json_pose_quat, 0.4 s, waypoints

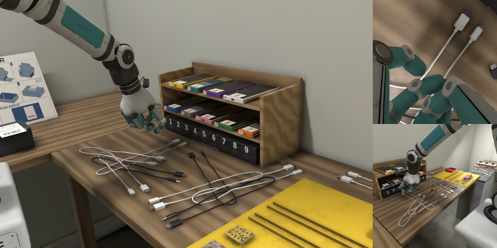R 559 186 64, 29 6 -96, -15 -98 -11, 33, tips 0 -30 133, -20 6 94, 17 24 133, 13 1 122, 10 -8 122. Base. Camera 159 -779 459, 45 82 -34, 86 -50 -7
{"arm": {"position": [0.559, 0.186, 0.064], "rotation": [0.043, -0.986, 0.081, -0.143], "gripper": 0.033, "thumb": [0.000, -0.030, 0.133], "index": [-0.020, 0.006, 0.094], "middle": [0.017, 0.024, 0.133], "ring": [0.013, 0.001, 0.122], "little": [0.010, -0.008, 0.122]}, "base": [0.000, 0.000, 0.000]}

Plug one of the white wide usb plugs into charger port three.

{"arm": {"position": [0.627, 0.196, 0.034], "rotation": [0.081, -0.970, 0.086, -0.215], "gripper": 0.036, "ring": [0.011, -0.016, 0.102], "little": [0.018, 0.005, 0.103]}}
